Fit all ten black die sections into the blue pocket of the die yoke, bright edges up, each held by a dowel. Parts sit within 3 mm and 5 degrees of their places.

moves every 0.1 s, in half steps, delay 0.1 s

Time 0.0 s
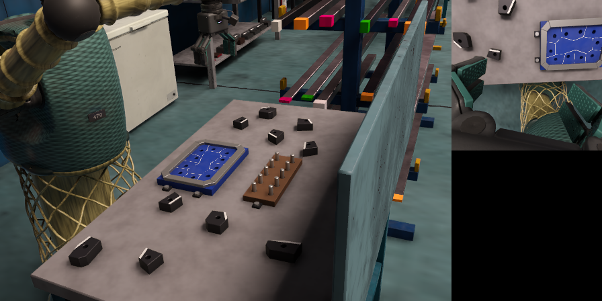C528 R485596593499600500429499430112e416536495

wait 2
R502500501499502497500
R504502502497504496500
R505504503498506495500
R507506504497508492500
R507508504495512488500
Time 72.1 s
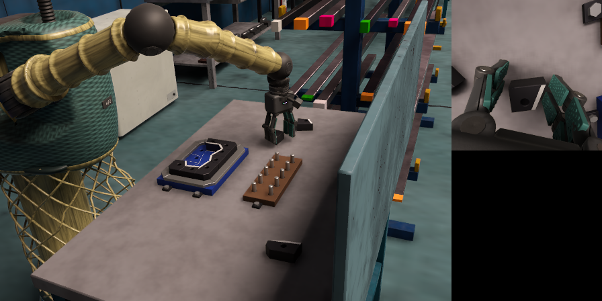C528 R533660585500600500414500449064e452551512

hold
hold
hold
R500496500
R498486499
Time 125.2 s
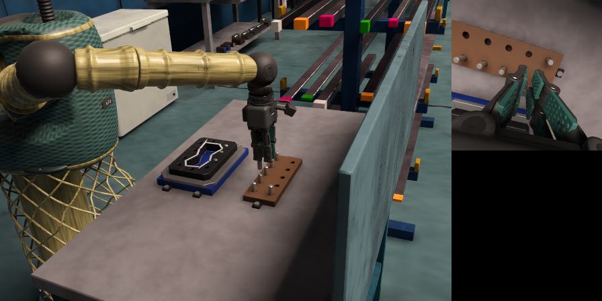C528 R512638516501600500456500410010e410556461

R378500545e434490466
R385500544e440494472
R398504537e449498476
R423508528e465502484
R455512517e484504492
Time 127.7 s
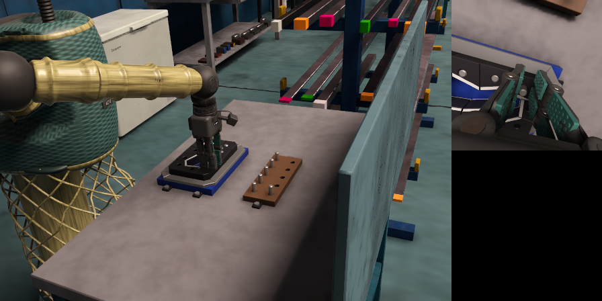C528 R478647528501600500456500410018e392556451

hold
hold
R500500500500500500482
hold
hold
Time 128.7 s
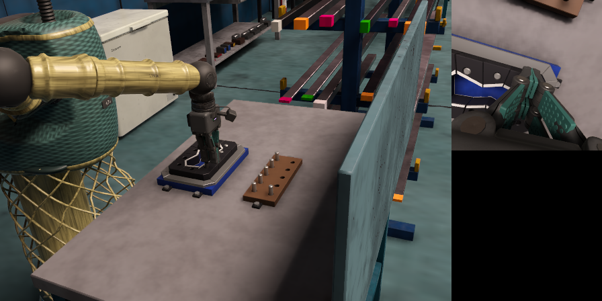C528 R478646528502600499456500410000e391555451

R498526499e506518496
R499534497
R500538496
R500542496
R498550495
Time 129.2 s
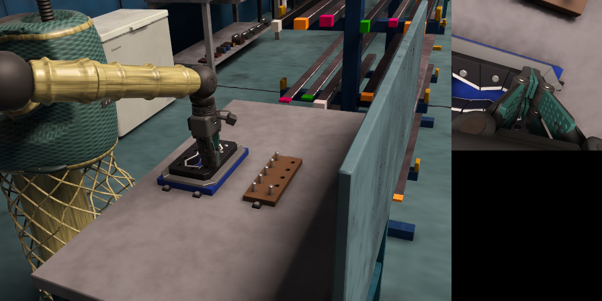C528 R478648528502600500456501410000e391557451

R498556495
R500558496
R499548497
R499548497
R499550497
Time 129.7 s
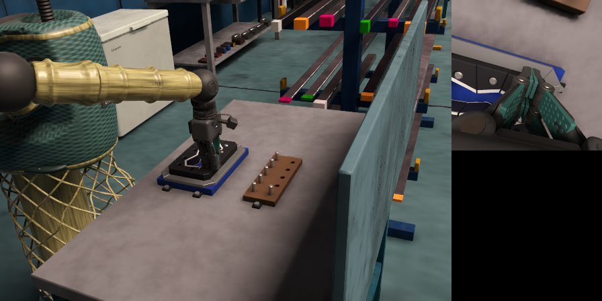C528 R478651528501600500456501410000e392558451

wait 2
R497540496
R497528496
R499506497e496504498
R502482496e494496499
R513472489e498490504
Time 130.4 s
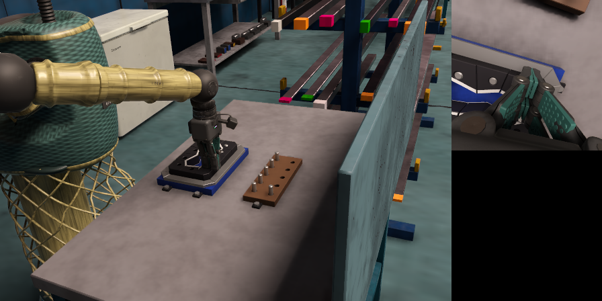C528 R478650528501600500456500410000e392558451

R527476482500500500524e504492505
R555490468e520502508
R581498452499500502500e533510510
R597502442e545508518
R604502439e548510520
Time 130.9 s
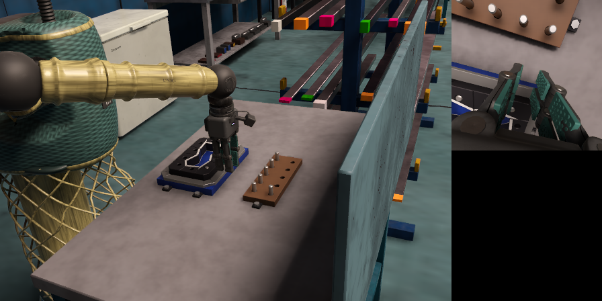C528 R492646518501600500456500410024e395557452

R605500437500500500500e550514521
R599502439e551514524
R582508450e545516521
R561514464e536518517
R535524480
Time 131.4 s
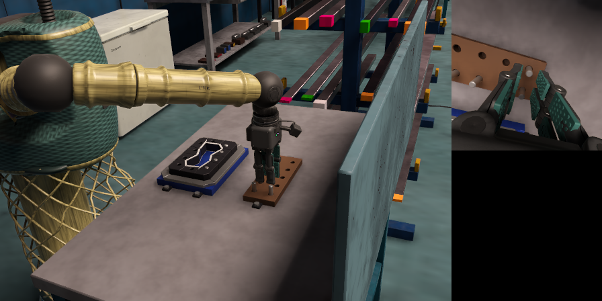C528 R518647502499600500456500410024e408561458

R515532492
R504526500
R499516502500500500500
R499508502
hold
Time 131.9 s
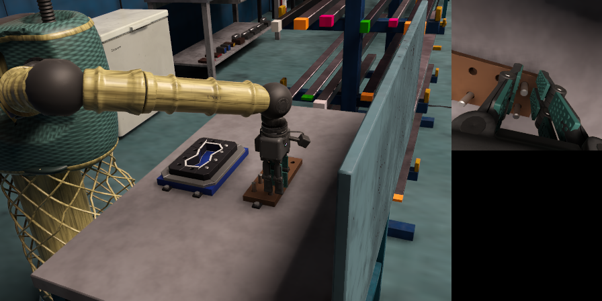C528 R521653500500600500456500410024e412564460

hold
hold
R499498502500500500476
hold
hold
R500500500
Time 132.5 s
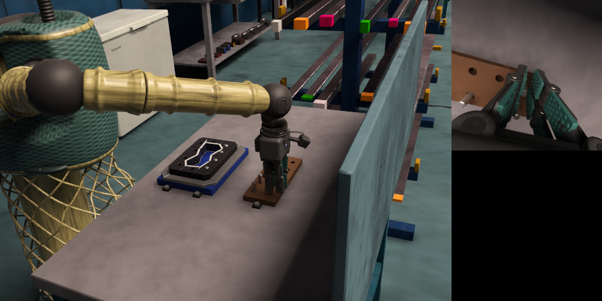C528 R521654501500600500456500410011e412564460

hold
hold
R499496502
R499488502
R499468502
R496446503e489482499
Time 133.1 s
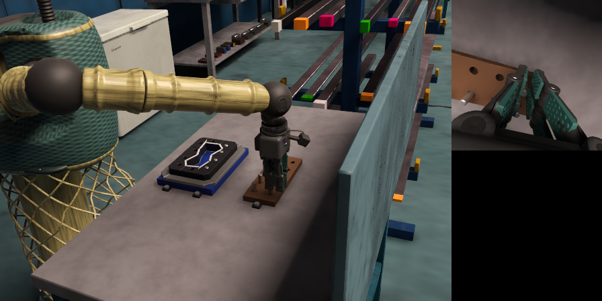C528 R521652500500600500456500410010e412564460

R481438511e479478493
R458444521e465472489
R433458533e453472482
R409478545e443480475
R397494552e440490472
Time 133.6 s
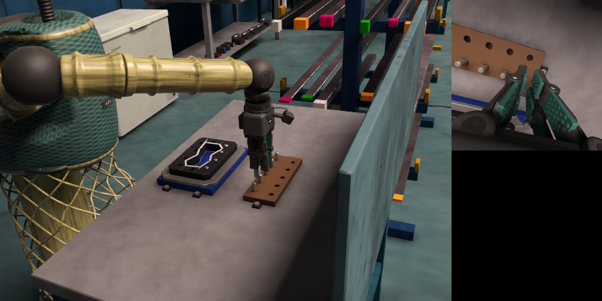C528 R510638506501600500456500410010e404557457

R390500556e440494472
R388500555e443494475
R388500555e444496478
R396502554e453498482
R409506545e461502484
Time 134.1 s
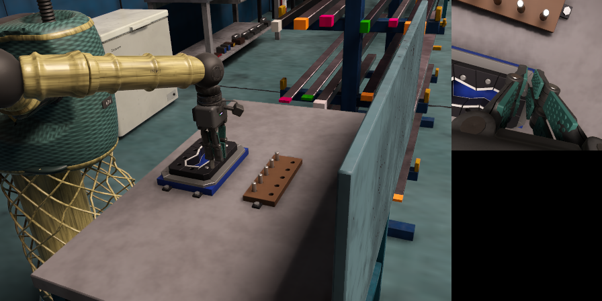C528 R480638521501600500456500410010e387555450

R433510533
R463512519
R486510509
R496506503
R499502502
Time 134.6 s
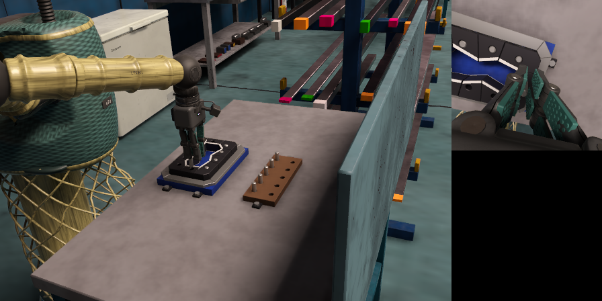C528 R467640527500600500456500410010e381555448

hold
hold
hold
R500504500
R500508500498500499500
R501512503
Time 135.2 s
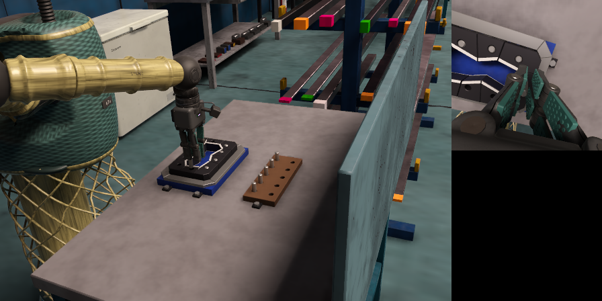C528 R467641527500600500456500410010e381555448

R501516503
R499522502
R500526500
R500532500e505518494
R500534500
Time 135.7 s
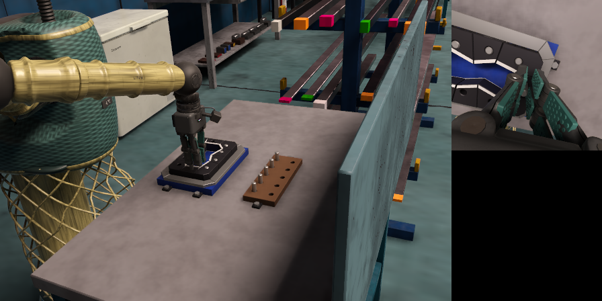C528 R467645528500600500456499410010e383556448

R500532500
R500524500501498498510
R500514500501498498508
R500504500498500499500
R500478500
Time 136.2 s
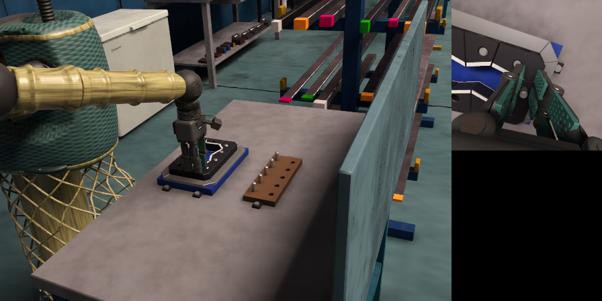C528 R467650527500600500457500410018e384559447

R499464502497500496500
R499472502
hold
hold
R499500502500500500482
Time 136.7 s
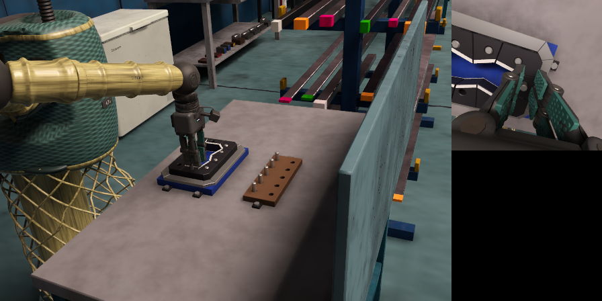C528 R467645527502600499457500410018e382556448

hold
hold
hold
R502502501
R500508500
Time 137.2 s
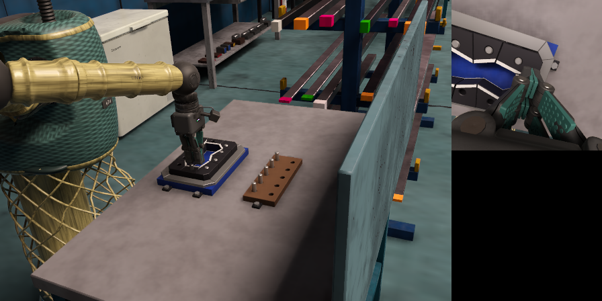C528 R467645527502600499457500410000e382556448

R500514500
R500520500e505514496
R500524500
R499530497
R499536497
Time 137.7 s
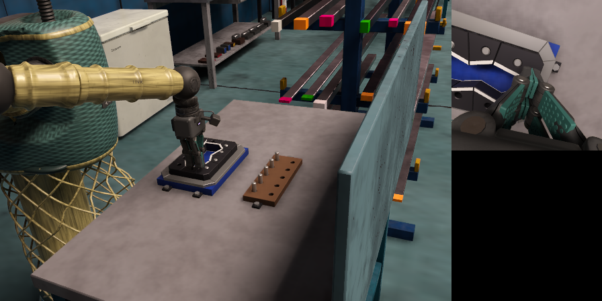C528 R467648527502600499457500410000e383558447

R500538496
R498544495
R498548495
R500548496
R500550496
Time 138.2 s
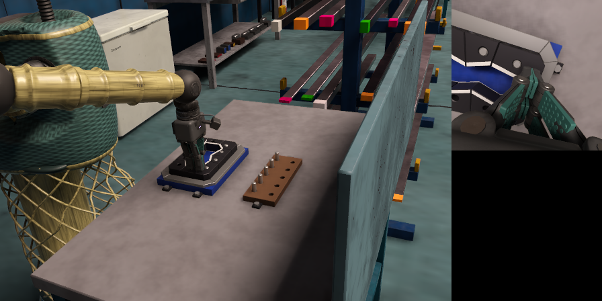C528 R467650527501600500457501410000e383558447

R500550496
hold
hold
R498540495
R498528495e502514496
R498506495
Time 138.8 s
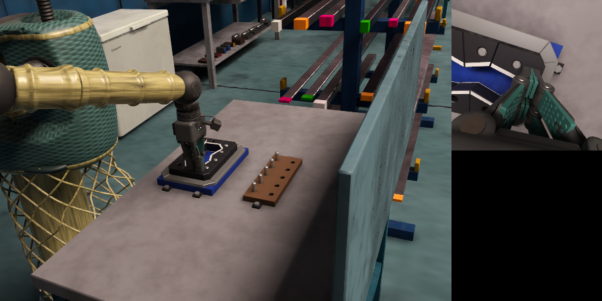C528 R467651527501600500457501410000e384559447

R501484494
R511474492498500499500
R528474490500500500524
R554488478e521502507
R580498462e537506512
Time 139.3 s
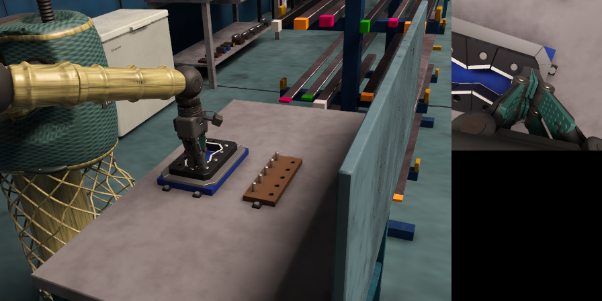C528 R470646525502600499456500410003e383557447

R598502454e547502518
R606500451500500500500e553504520
R608500452500500500500e557506525
R603502454e557508525
R584508460498500499500e548512520
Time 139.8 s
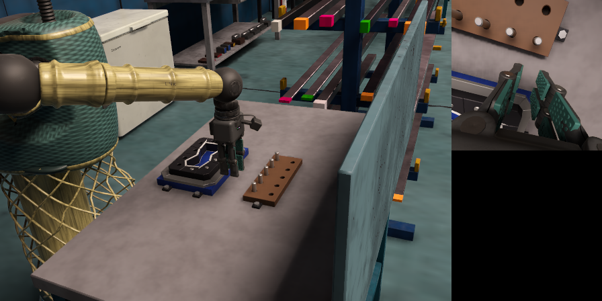C528 R496646513500600500456500410024e396559452

R559516472
R532526485
R514532494
R504526497
R500514500
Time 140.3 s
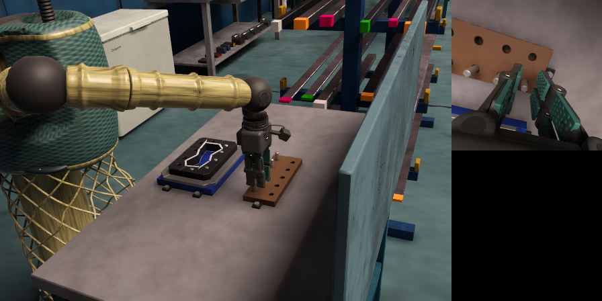C528 R510652506500600500456500410024e406562456

R499504502500500500500
hold
hold
hold
R499500502500500500476
hold
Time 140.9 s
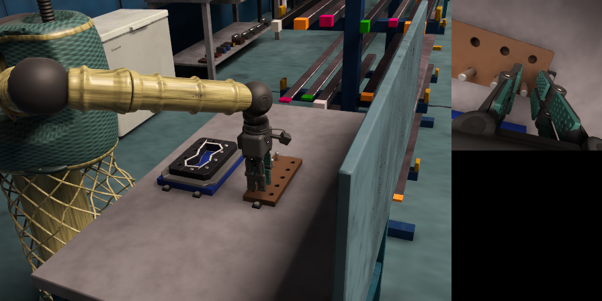C528 R510653506500600500456500410024e406562456

hold
hold
R500496500
R500488500
R498470504e492494498
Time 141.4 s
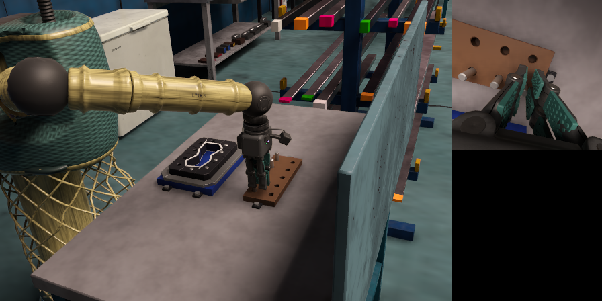C528 R510653506500600500456500410010e406562456

R493450505e486486497
R477440513e476476494
R452442527e464472491
R427458541e454476485
R411478551e449484481
